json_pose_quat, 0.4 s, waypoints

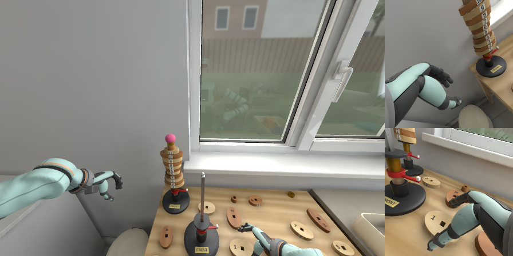R 404 -167 46, 0 51 -86, 100 1 0, 81, tips 13 -10 103, 17 88 105, 3 89 105. L 461 299 224, 0 -21 -98, -100 -1 0, 34, tips 13 -16 104, 18 -63 105, 4 -63 105. Base. Head 3 18. Camera 162 5 628, 90 5 -43, 5 -100 -1
{"right": {"position": [0.404, -0.167, 0.046], "rotation": [0.190, -0.680, -0.683, -0.188], "gripper": 0.081, "thumb": [0.013, -0.010, 0.103], "index": [0.017, 0.088, 0.105], "middle": [0.003, 0.089, 0.105]}, "left": {"position": [0.461, 0.299, 0.224], "rotation": [0.074, 0.706, -0.700, 0.072], "gripper": 0.034, "thumb": [0.013, -0.016, 0.104], "index": [0.018, -0.063, 0.105], "middle": [0.004, -0.063, 0.105]}, "base": [0.000, 0.000, 0.000], "head": [0.052, 0.309]}

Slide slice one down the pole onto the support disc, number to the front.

{"right": {"position": [0.404, -0.165, 0.031], "gripper": 0.072, "thumb": [0.013, 0.002, 0.105], "index": [0.017, 0.082, 0.106], "middle": [0.003, 0.084, 0.105]}, "left": {"index": [0.018, -0.062, 0.105]}, "head": [0.052, 0.308]}
